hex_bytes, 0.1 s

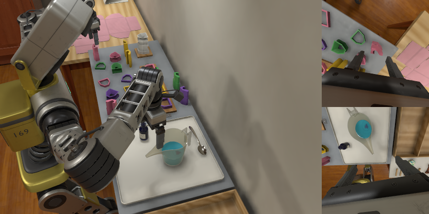R -27 684 594, 0 100 0, 46 0 -89, 110. L -355 820 1362, 0 100 0, -55 0 83, 63. Base. Camera 1806, 0 70 72, 100 -1 0

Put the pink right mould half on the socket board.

8008008008008008000008068098288008008006C5800800800
